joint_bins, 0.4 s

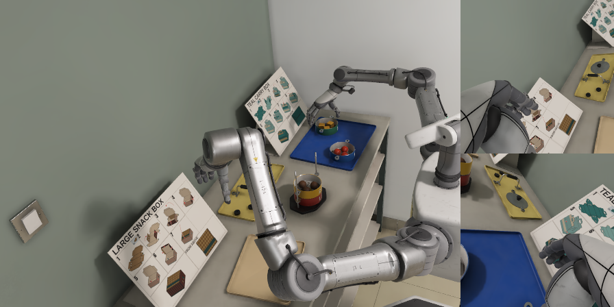R joints 73 93 -72 79 128 -61 -45, 620 -584 914, 0 1 -100, 76 65 0, 104, tips 8 -19 127, 25 122 129, 7 121 130, -11 122 126. L joints 95 76 -37 90 102 -99 14, 603 349 1251, 0 0 -100, -87 50 0, 104, tips 9 10 133, 25 -112 135, 7 -113 135, -11 -113 131. Torso joints 560. Base. Camera 28 1085 1995, 47 -68 -56, -87 -48 -15

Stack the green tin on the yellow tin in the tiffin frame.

118 98 134 46 141 96 71 255 128 128 128 128 128 128 128 128 128 128 128 128 128 128 128 128 128 128 128 255 128 128 128 128 128 128 128 128 128 128 128 128 128 128 128 128
